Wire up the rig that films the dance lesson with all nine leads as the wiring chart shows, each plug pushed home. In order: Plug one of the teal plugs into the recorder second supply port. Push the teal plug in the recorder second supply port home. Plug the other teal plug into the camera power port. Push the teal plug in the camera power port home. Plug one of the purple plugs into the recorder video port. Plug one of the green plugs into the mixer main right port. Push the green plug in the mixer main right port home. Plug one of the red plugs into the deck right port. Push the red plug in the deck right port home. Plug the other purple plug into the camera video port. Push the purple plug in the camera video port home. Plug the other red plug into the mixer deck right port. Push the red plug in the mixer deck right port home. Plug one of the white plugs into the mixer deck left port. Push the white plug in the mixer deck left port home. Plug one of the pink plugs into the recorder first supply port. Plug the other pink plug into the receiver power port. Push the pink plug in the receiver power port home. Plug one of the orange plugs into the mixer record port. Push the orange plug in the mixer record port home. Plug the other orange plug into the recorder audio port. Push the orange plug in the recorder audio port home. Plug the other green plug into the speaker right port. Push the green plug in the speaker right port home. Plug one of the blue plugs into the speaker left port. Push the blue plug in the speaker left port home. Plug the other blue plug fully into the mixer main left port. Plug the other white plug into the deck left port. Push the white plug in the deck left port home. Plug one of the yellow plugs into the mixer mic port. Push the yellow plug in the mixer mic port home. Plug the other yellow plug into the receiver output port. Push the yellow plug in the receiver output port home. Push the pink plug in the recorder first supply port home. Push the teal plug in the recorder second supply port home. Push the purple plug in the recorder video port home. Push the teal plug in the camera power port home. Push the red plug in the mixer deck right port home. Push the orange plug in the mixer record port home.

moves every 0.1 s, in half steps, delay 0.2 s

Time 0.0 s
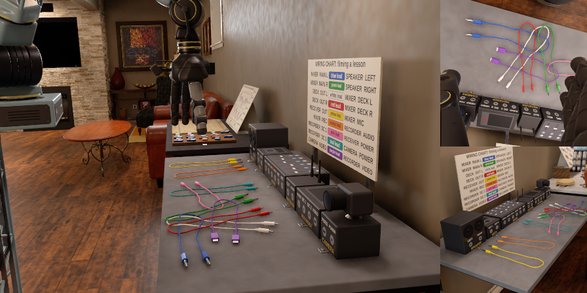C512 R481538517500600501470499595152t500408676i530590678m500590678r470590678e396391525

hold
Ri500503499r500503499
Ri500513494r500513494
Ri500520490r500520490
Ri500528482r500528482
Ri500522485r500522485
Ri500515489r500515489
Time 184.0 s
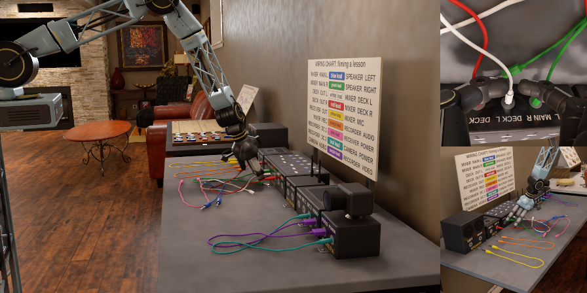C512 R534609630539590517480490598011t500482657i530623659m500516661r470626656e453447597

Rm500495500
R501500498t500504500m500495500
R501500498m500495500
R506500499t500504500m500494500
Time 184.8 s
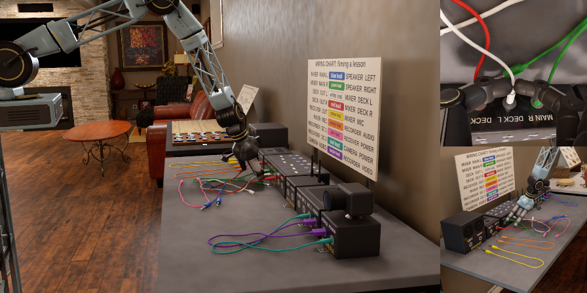C512 R534609630539590517480490597000t500487658i530621660m500509661r470624658e453447595

R526500501i500491507r500492506
R520502502t500516490i500493505m500472481r500492506
Ri500493505r500492506
R519500504i500496503r500492505
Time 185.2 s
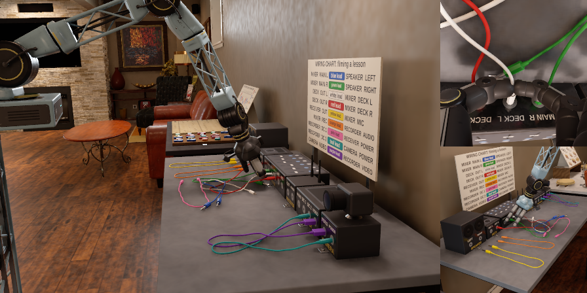C512 R536609630539590517481490598000t500489656i530613667m500508658r470614666e454448595

R520496502i500497502r500494504
Ri500499500r500497501
R520500502r500497502
hold
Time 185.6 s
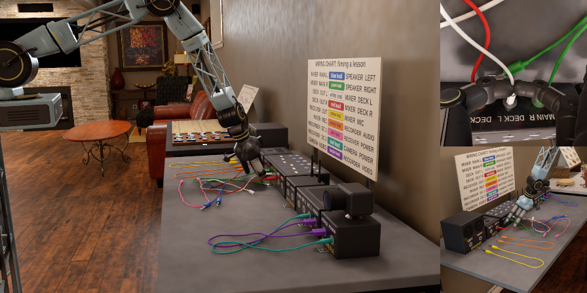C512 R536609630540590517481490598000t500489656i530607671m500508658r470606672e454448595

Rr500495503
Rr500498501
hold
R519500501i500506497m500472481
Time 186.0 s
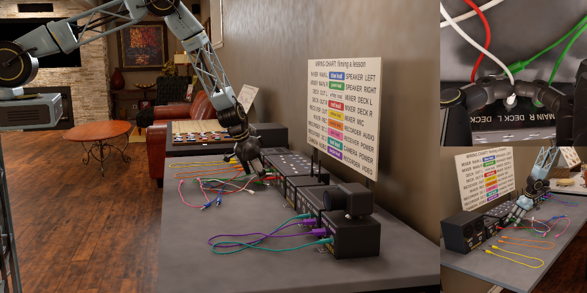C512 R536609630540590517480490598000t500489656i530602674m500508658r470602674e454448595

R512500501t500510494m500481488r500506496
R504500501t500497499i500512492m500499497r500513491
R500498503t500488502i500515489m500512501r500515490
R498496503t500487503m500515502r500515489
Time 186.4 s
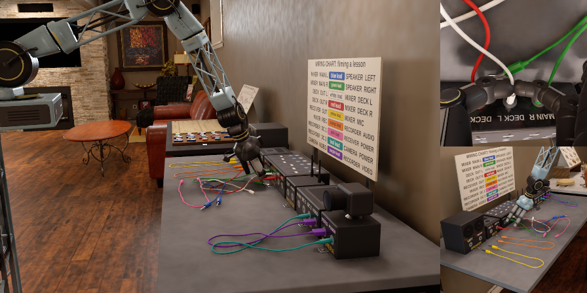C512 R536609630540590518480490598000t500488656i530607671m500508659r470607670e453448596

R497490500t500487503m500515502r500512490
R497486498t500489502i500505496m500507501
R496478495500498500500t500491501i500505496m500501500
R488468496i500505496
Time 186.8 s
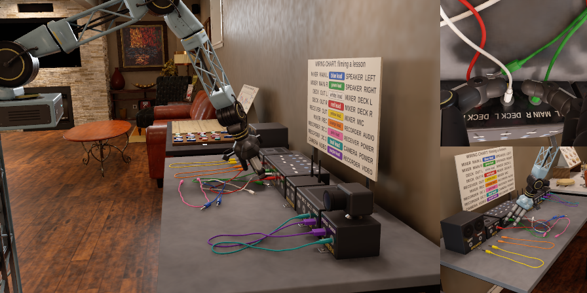C512 R535607631540590518480490597024t500476658i530617663m500523660r470623659e453446596

R464452499500494500500t500499500i500505495
R437438502500486500500t500504500i500504496
R411442506502472501500i500504496
R395458507500458503500
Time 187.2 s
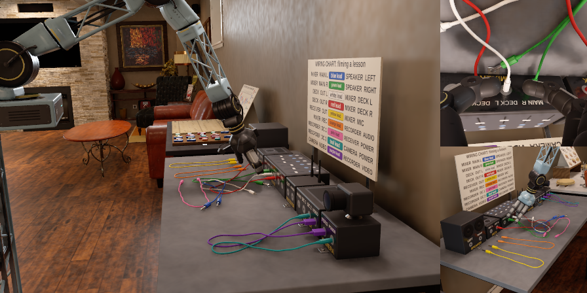C512 R528598631539590520475490596027t500472658i530621661m500522660r470624657e448435595

R392478507500446503500
R397492508500440503500e504478407
R415502506500448503500e513496404
R435504506502460501500i500505496e519508401
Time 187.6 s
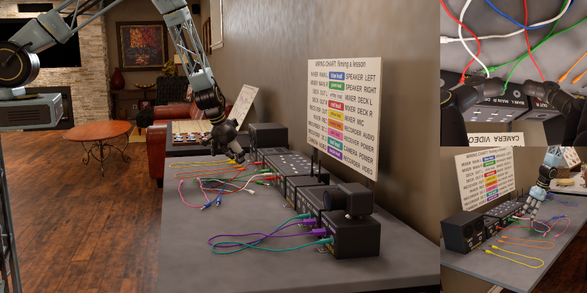C512 R506592632529590532443490582023t500475658i530621660m500522660r470624657e443425584

R446504504502468501500e518514405
R447502502503468502500t500501499e509508438
R435502506500460503500i500501499e496496488
R412504507500448503500e487486525
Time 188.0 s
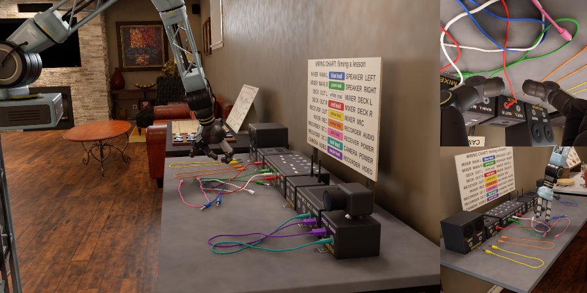C512 R494592633520590539424490564023t500476658i530625657m500522660r470624657e445425570

R396508505500442503500e487484540
R395514507500442503500e494494533
R406532505500452503500e508514516
R416548505500466503500e525536493
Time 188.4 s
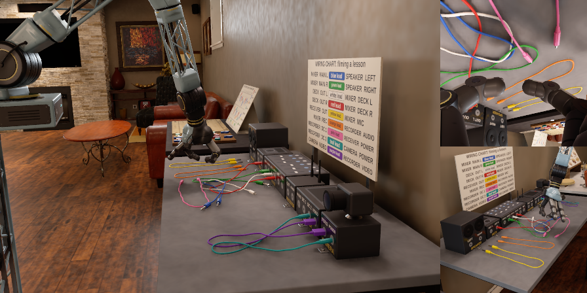C512 R474593635504590543405489530022t500477658i530625657m500522660r470624657e443423574

R433550504500478503500e532546476
R449544503500486503500e530546467
R469528503
R486512502
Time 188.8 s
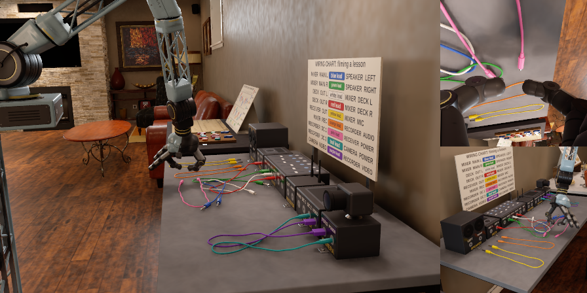C512 R460602636494590543401488512022t500477658i530625657m500522660r470624657e449432568

hold
hold
R500504500
R497522505
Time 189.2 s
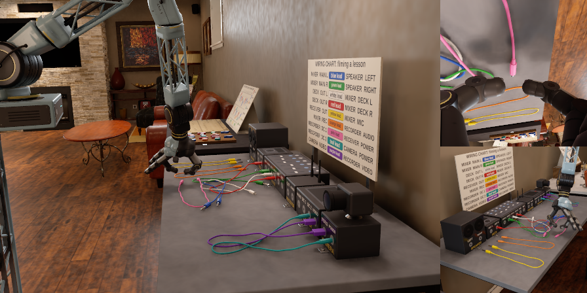C512 R458604636494590543401488511022t500477658i530625657m500522660r470624657e450434567

R491542509
R493546510500502500500
R495538507
R498528503
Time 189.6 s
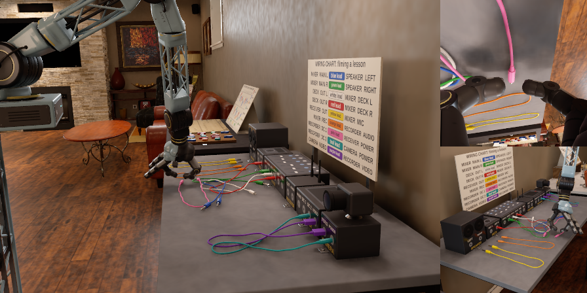C512 R457611638494590543401487512022t500477658i530625657m500522660r470624657e455443560

R499524502
hold
R498506499t500499501
Rt500498502
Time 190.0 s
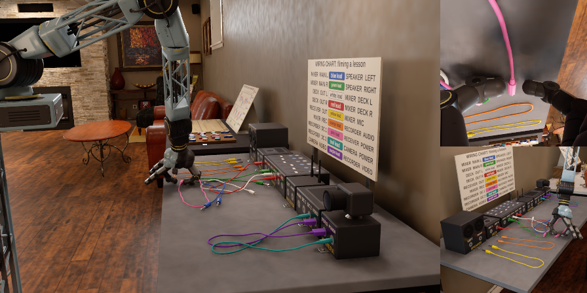C512 R457615638494590544401488512021t500477656i530625657m500522660r470624657e458451553

hold
Rt500499502m500498500
R499504502t500503502m500495500
R499502504
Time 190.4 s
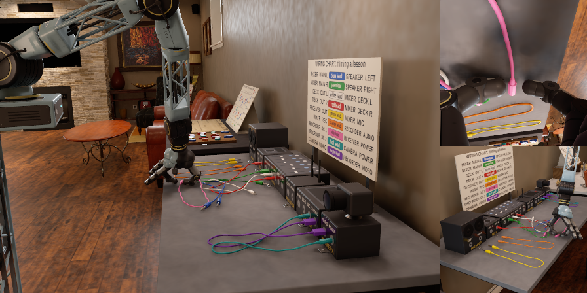C512 R457615638494590543401488512021t500478656i530625657m500522660r470624657e458452552

Rm500495500
Rt500502501m500495500
Rt500502501m500495500
Rt500503501m500495500
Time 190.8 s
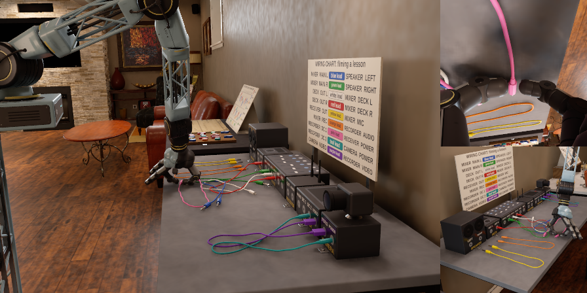C512 R457615639494590543401488512012t500481657i530625657m500516660r470624657e458451553

Rt500503501m500495500
Rt500503501m500495500
Rt500501499i500499501m500495497r500500501
Ri500497503r500497503
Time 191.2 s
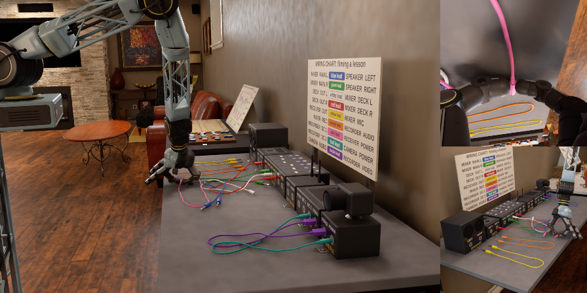C512 R457615639494590544401488512005t500484658i530625657m500512661r470624657e458451554

R497498500t500503498i500496504m500493496r500495504
R498490499t500504499r500493506
R500482500t500505498i500497503m500492496r500494505
R500478500i500497503r500494505
R499476502t500506497i500495504m500491495r500493505
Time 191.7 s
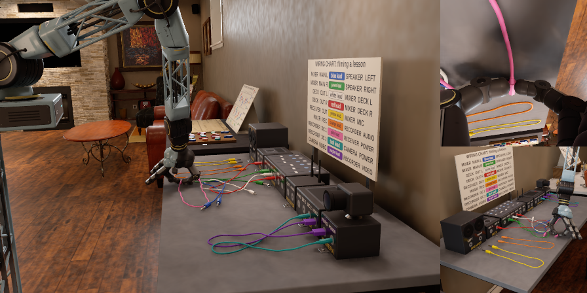C512 R457614638494590544401488512004t500483657i530621660m500511660r470619661e457448556

R500478500i500495504m500490495r500493505
R500484500t500507497i500495503m500489494r500493505
Ri500495504r500493505
Rt500508496i500494504m500488493r500494504
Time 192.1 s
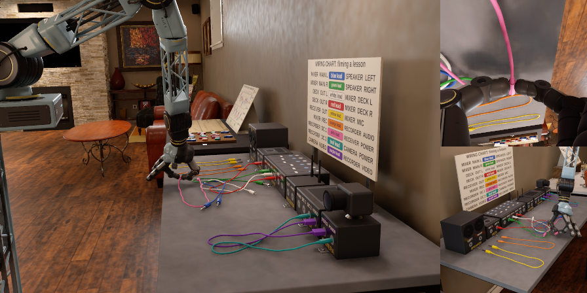C512 R457609639494590544401488512004t500483658i530616664m500511660r470612667e455442560

Ri500492505m500487492
Rt500509495i500495503m500486492r500497501
R500492500i500494503m500485492r500497502
R500480500i500493504r500496502
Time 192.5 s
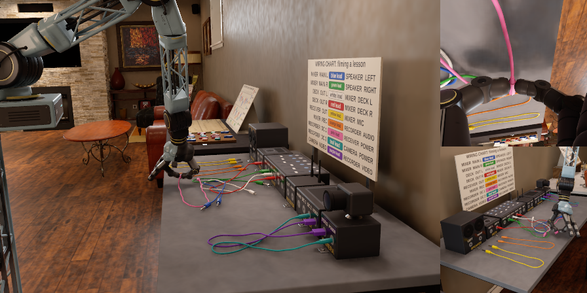C512 R457609639494590544401488512004t500483658i530608670m500511660r470605672e455442561

R500466493i500493504m500485491r500495503
R501456478i500493503r500497501
R501460457r500497501
R502476435i500496502r500498501
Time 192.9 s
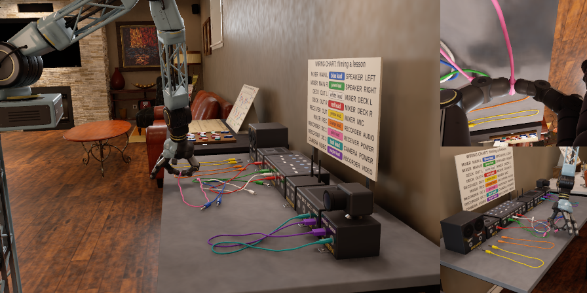C512 R457604638494590544401488512004t500483658i530601674m500511661r470600674e450433566

R505492420t500511493i500497501m500482488r500496502
R505496416t500509495m500485491r500496502e490484461
R505494416i500498501r500497501e489484463
R504494415e487484466
